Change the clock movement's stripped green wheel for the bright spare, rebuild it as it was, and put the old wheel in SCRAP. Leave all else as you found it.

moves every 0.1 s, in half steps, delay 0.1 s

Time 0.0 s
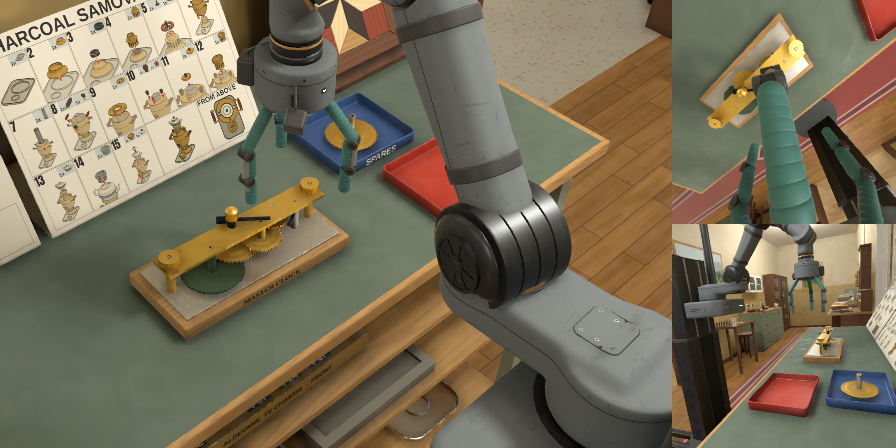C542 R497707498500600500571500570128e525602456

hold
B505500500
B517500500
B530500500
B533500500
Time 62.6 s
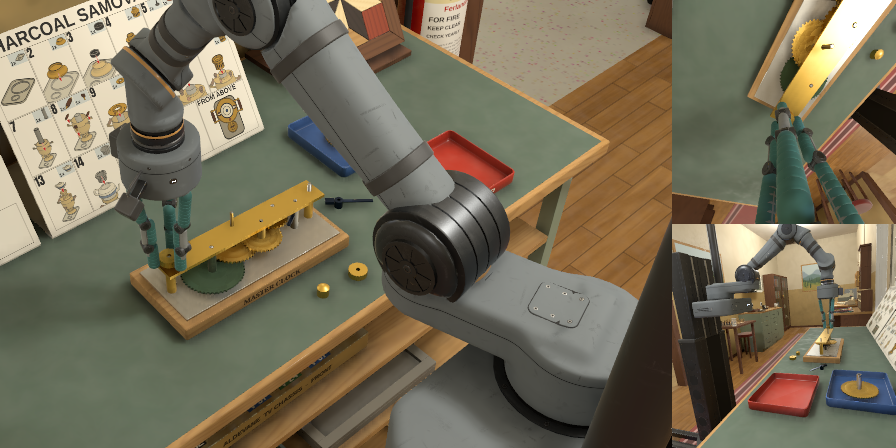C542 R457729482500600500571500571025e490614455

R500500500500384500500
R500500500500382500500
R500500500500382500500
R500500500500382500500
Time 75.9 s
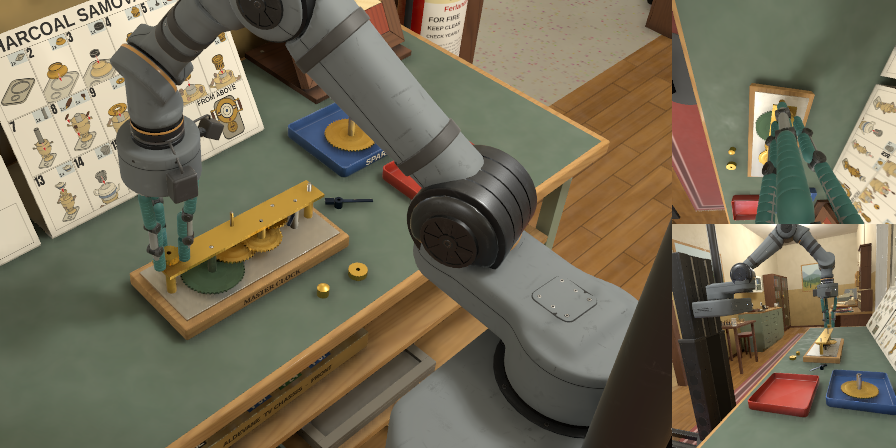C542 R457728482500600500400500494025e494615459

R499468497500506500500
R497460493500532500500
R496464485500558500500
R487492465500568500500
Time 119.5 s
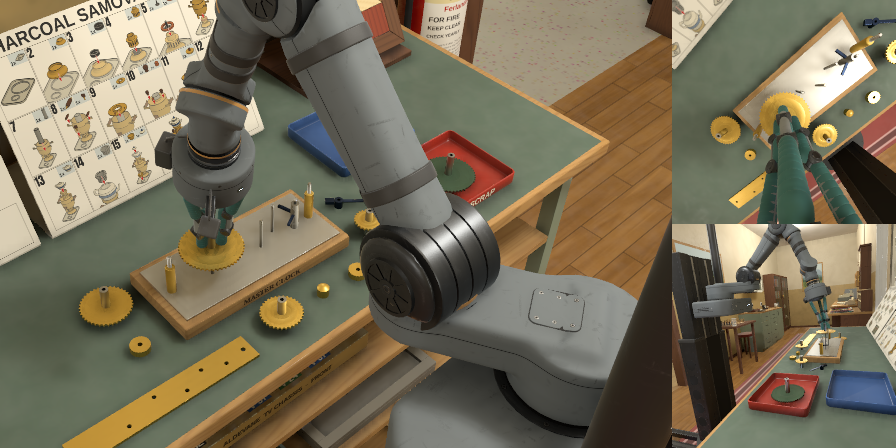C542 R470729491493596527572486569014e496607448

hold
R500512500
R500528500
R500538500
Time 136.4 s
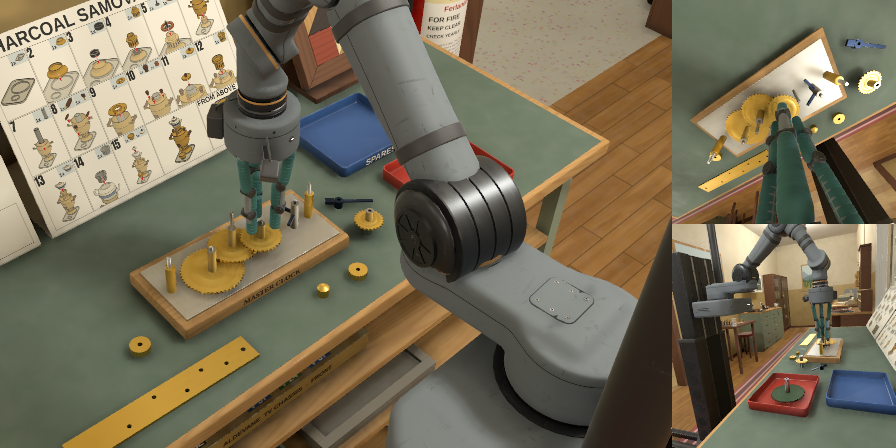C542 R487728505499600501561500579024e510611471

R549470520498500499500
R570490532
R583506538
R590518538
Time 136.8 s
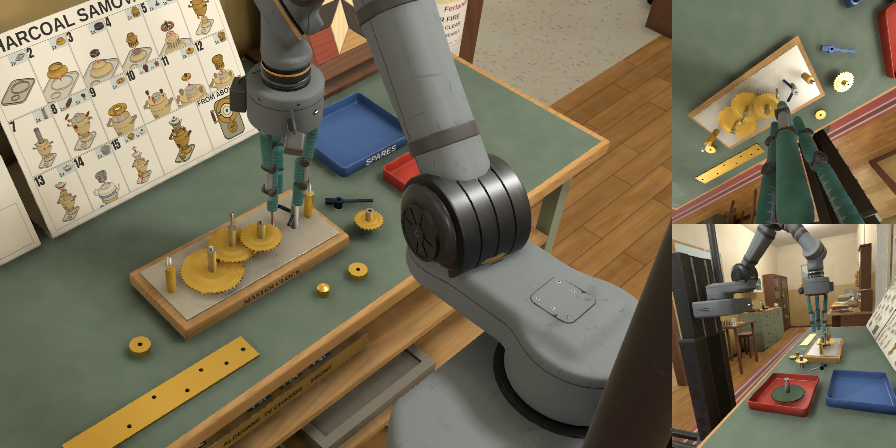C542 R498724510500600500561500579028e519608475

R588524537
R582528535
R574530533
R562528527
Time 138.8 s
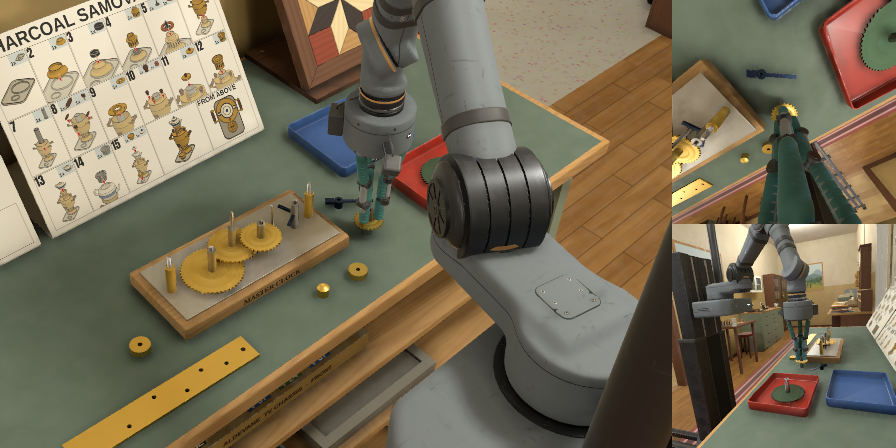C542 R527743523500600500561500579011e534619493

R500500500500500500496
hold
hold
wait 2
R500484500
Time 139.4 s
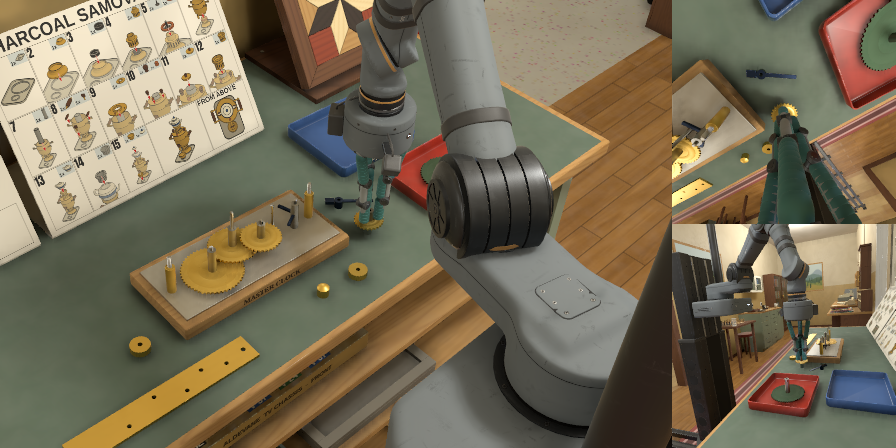C542 R527743523500600500561500579011e534619493

R497466498
R478446493
R457432488
R436426484
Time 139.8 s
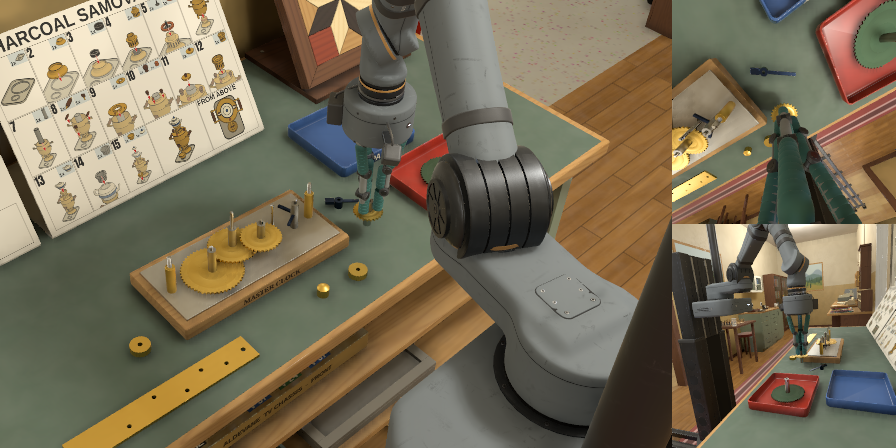C542 R524734522500600500561500579011e532612486

R423430482
R413436478500500500500
R409444478
R409452478
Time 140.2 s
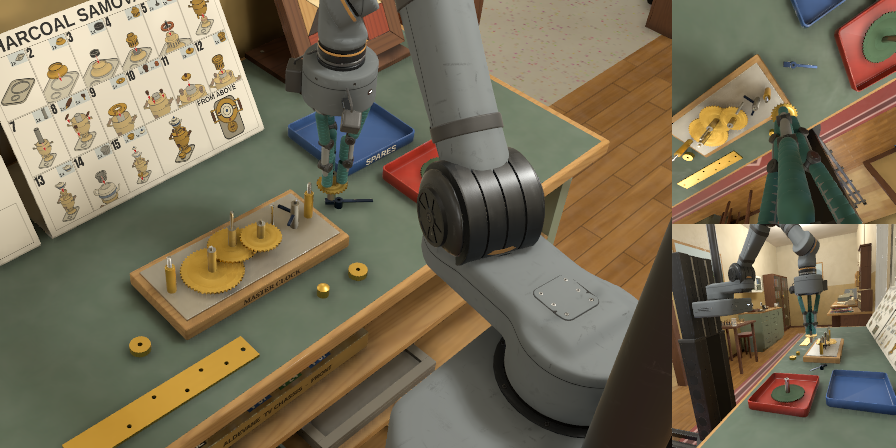C542 R504718517500600500561500579011e523606476

R418462479
R440486486
R462512492
R485532497
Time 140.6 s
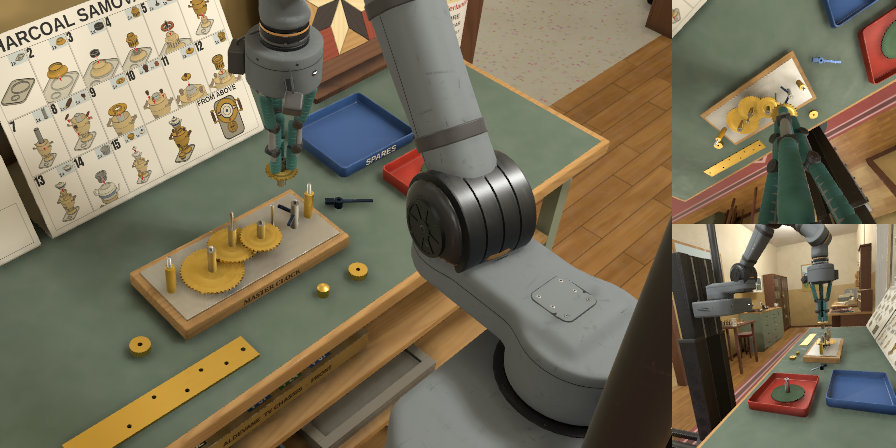C542 R491714514501600500561500579011e516607472

R496540499
R500538500
R500530500
R501522498
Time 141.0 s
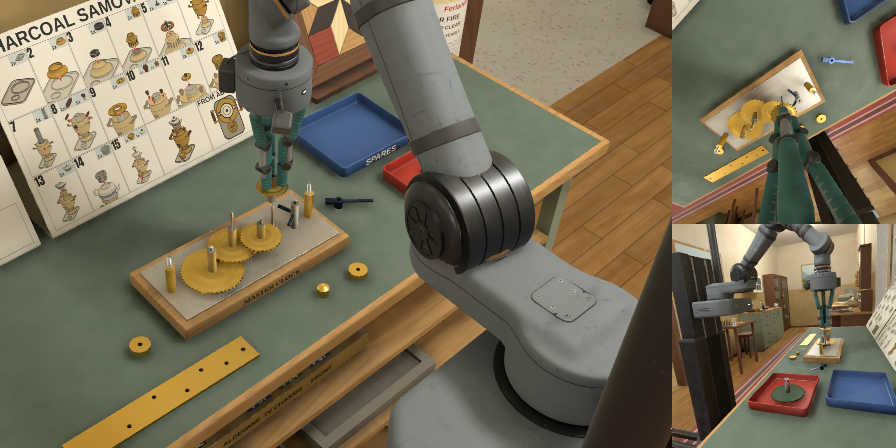C542 R490723514500600500561500579011e514611475

R501514498
R500508500
hold
hold
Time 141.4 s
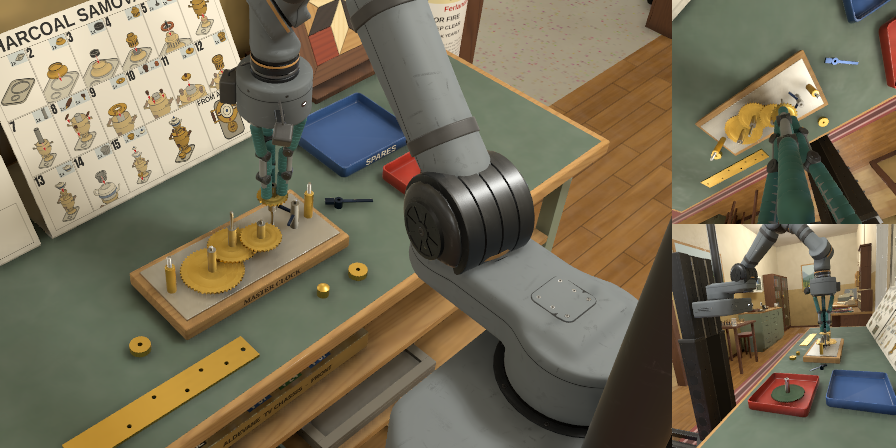C542 R490725514500600500561500579011e513612476

R500512500
R500528500
R500540500
R500542500
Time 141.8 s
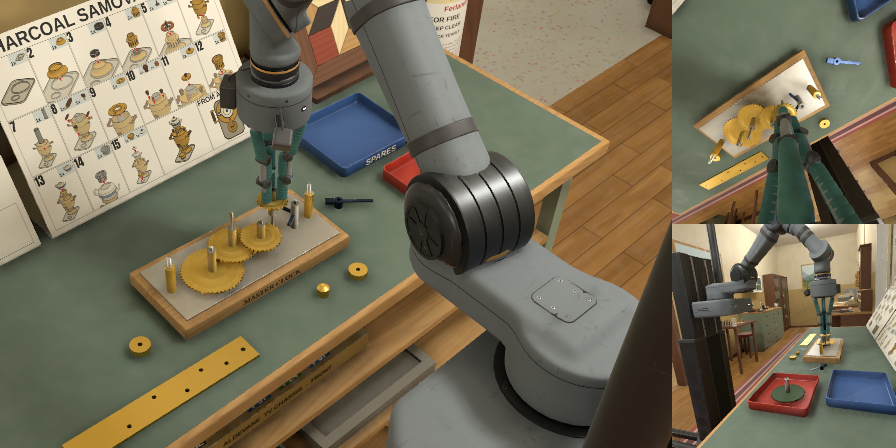C542 R490729514500600500561500579011e512615478

R500534500
R500524500
R500512500
hold
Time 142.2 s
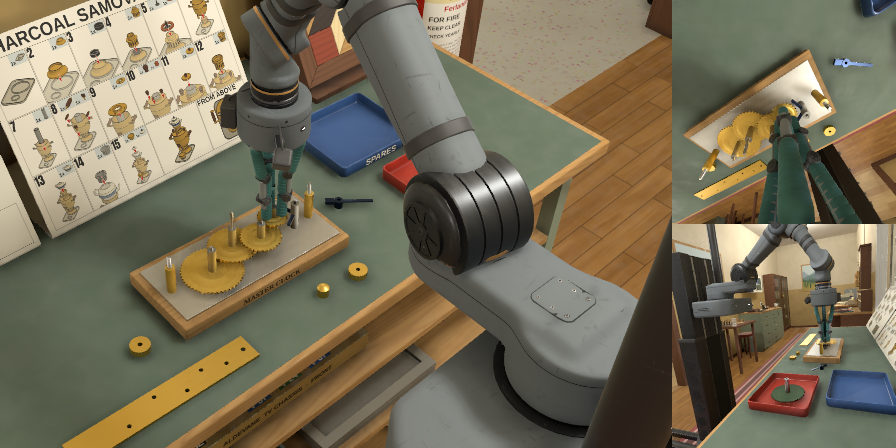C542 R490736514500600500561500579011e511618480

hold
R500500500500500500513
hold
hold
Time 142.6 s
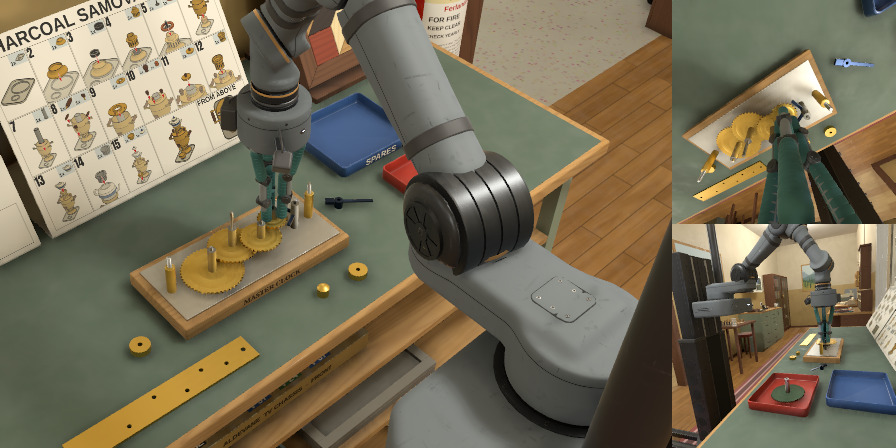C542 R490736514500600500561500579014e511618480

R500496500
R500484500
R500468500
R499448494500498500500
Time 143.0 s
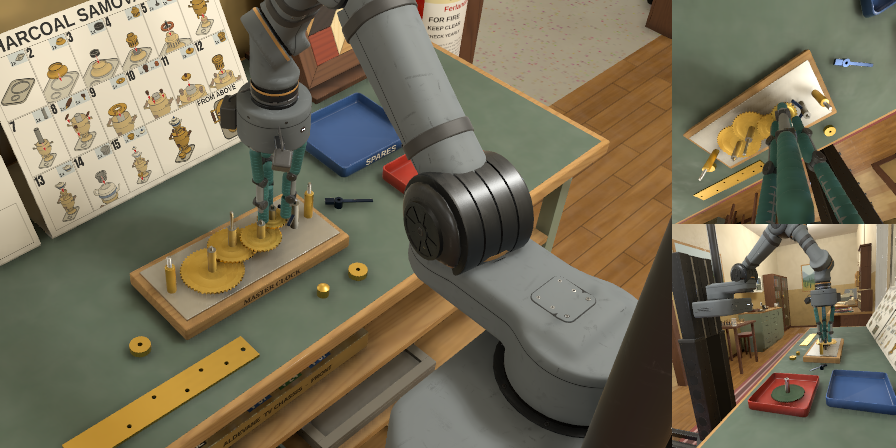C542 R490733514500600500561500579024e511616478

R494434487500494500540
R485442461498492499540
R474460435498492499540
R464484416500490500540
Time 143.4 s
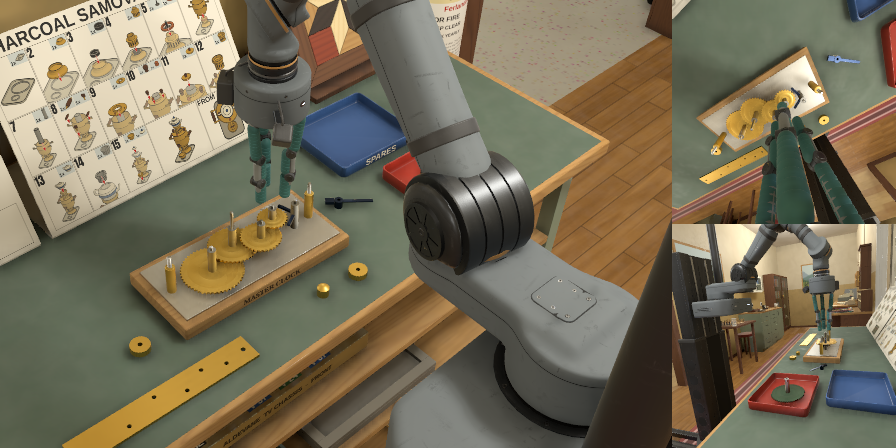C542 R487720506500600500557500582036e512607469

R461504407500490500540
R462518405498492499500
R464526406498492499500
R466532407498490499500
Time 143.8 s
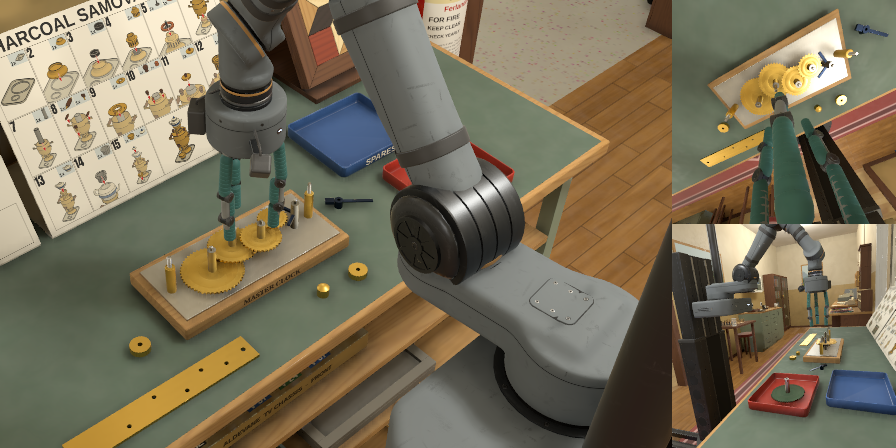C542 R479723485500600501551500586072e505604458

R464534409498490499500
R463536411500490500500
R465538412500490500500
R465540412500490500500
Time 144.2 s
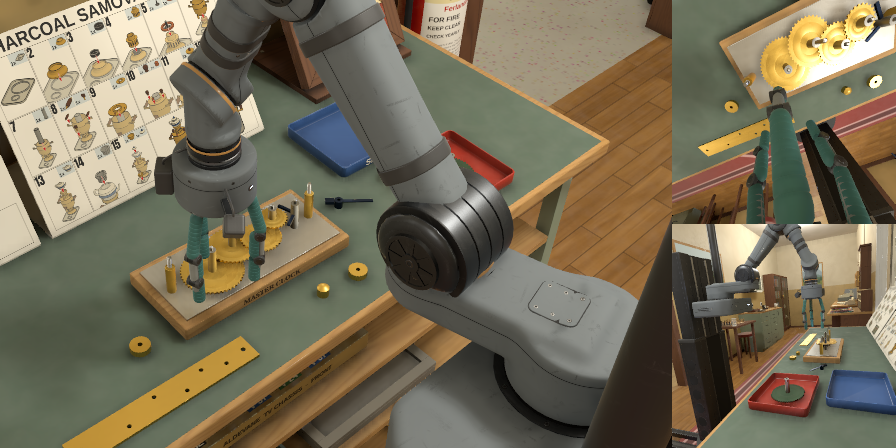C542 R471731466500600501544499590076e495606448

R467542413500490500500
R467542416500490500500
R468540421499492502500
R474534435497490501500
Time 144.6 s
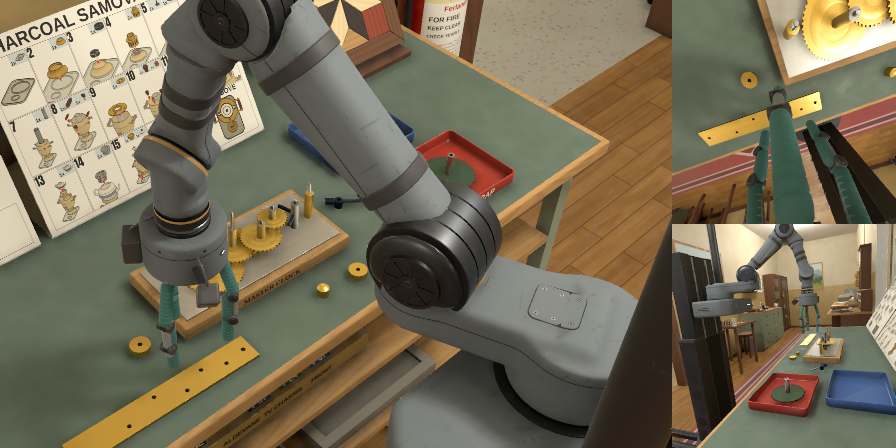C542 R464740447500600501538499592076e483611438

R479528448498490499500
R486520464499490502500
R492512476499492502500
R497506491
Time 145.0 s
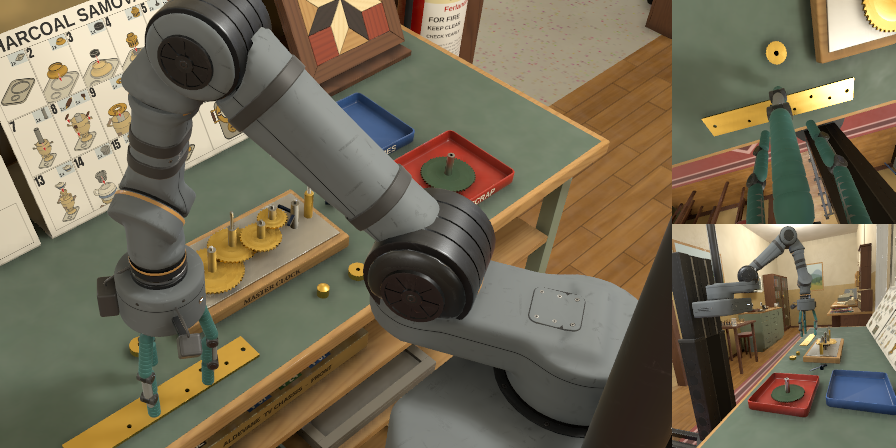C542 R461745439500600500532500595076e478615432

R498502499500498500500
R500500500
hold
R500502500
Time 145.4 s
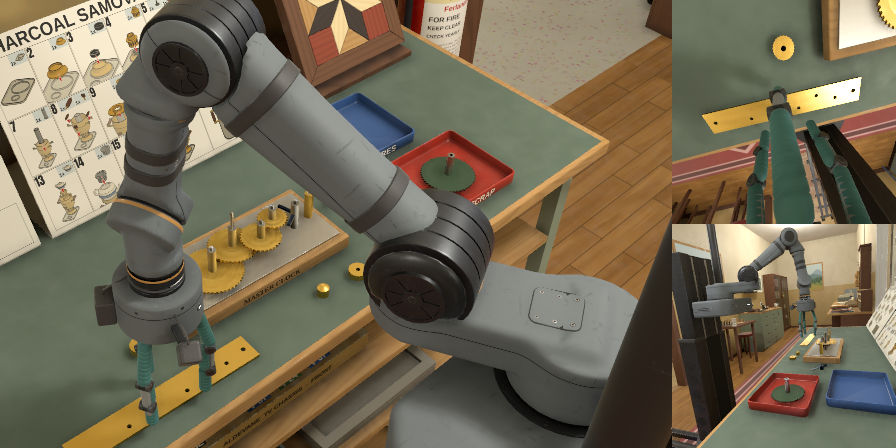C542 R461745438500600500531500595076e477615432

R500512500
R500522500
R499524502
R499520502
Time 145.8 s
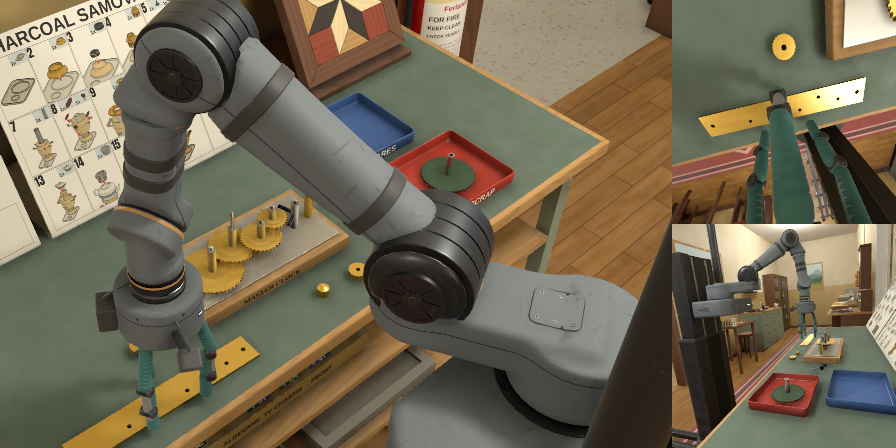C542 R461749438500600500531500595076e475618433

R500512500
R501504498500498500477
hold
R500502500
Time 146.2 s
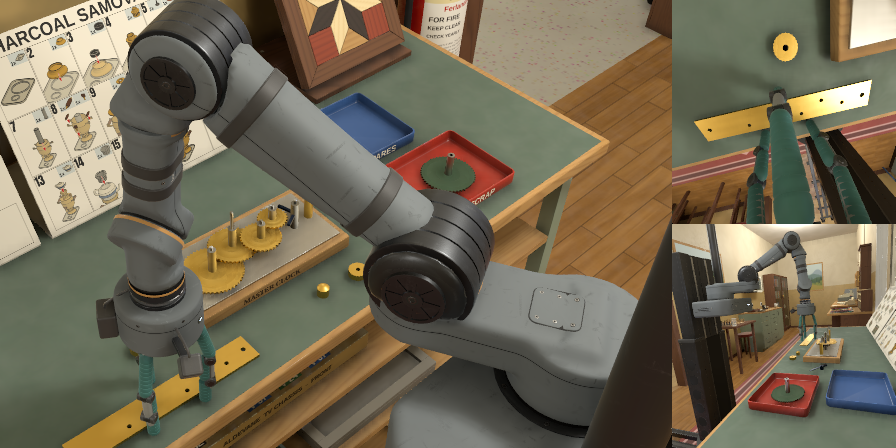C542 R461751438500600500530500595069e474620433

hold
hold
hold
R501488503
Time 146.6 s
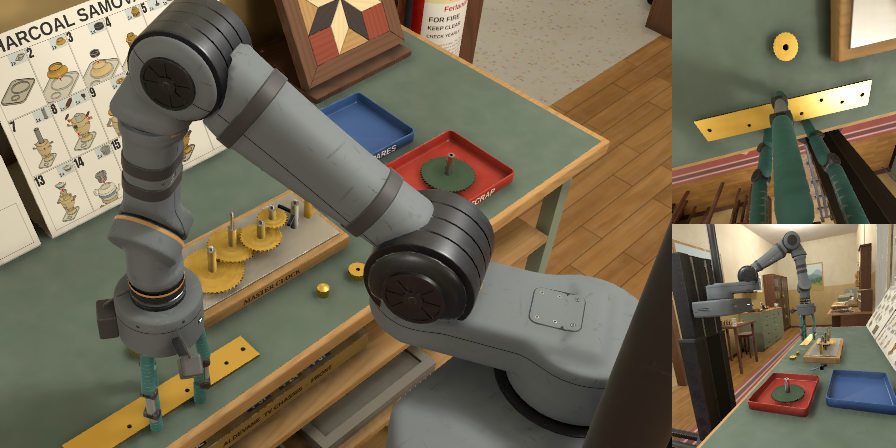C542 R461751438500600500530500595060e474620433

R502474508500500500490
R510464528
R518456548
R522454565
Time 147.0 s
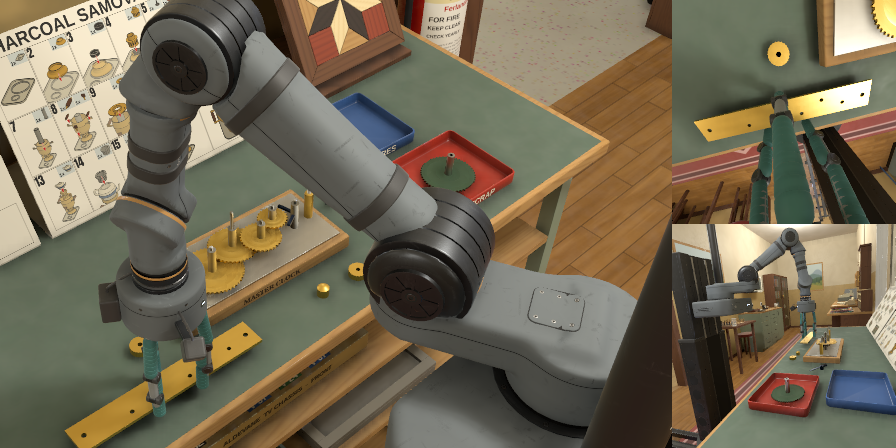C542 R463744444500600500530500595060e480614436

R523458570
R524460572
R524460572
R525460574
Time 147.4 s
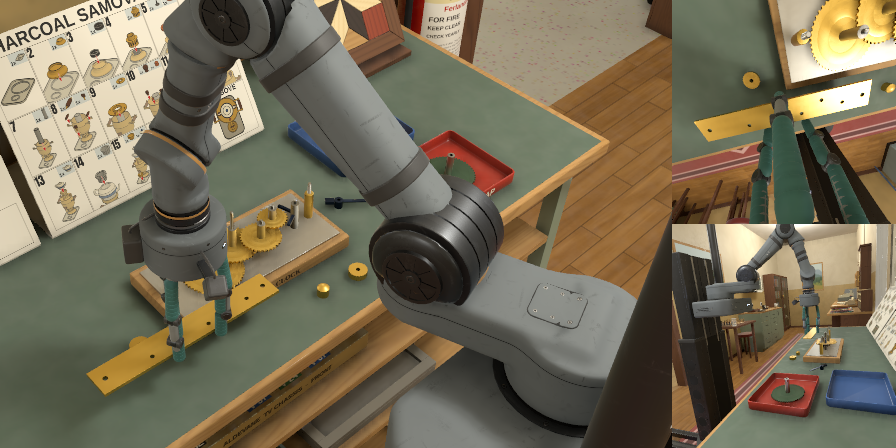C542 R469734462501600500530500595060e490609446

R525462574502502501500
R525464574
R525466574
R525466574
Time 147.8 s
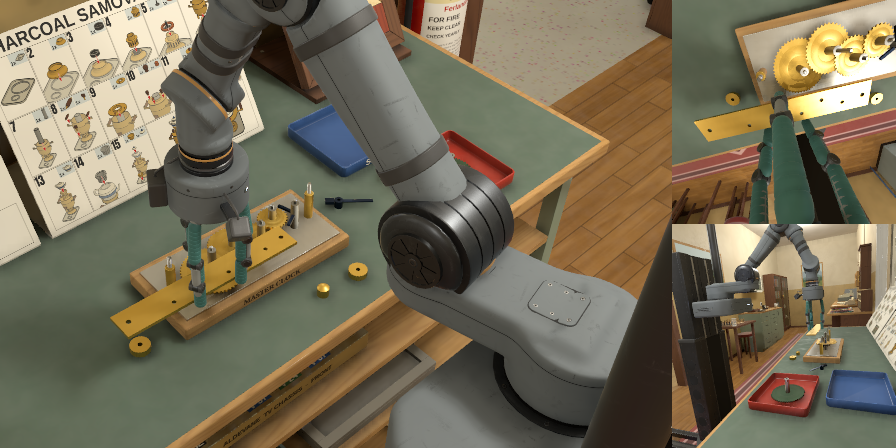C542 R474727478500600500531500595060e499606454

R525466574
R527470575
R525474574
R522482568
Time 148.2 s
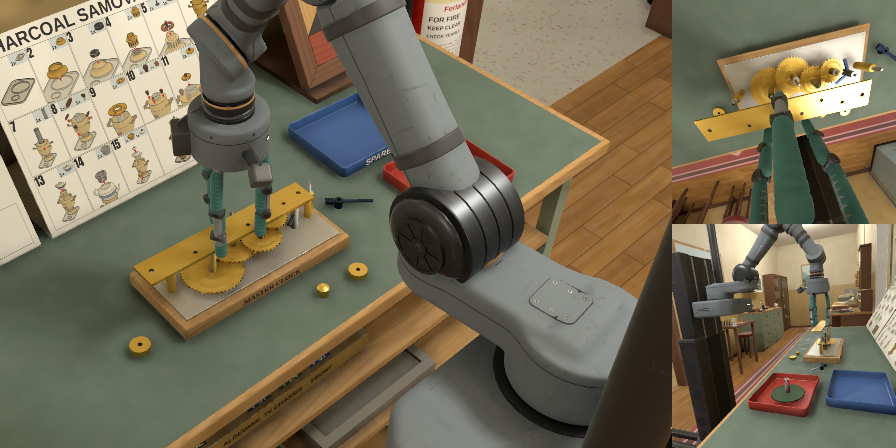C542 R479721494500600500531500595060e507605462

R518490553
R511502531
R506510513
R502508504
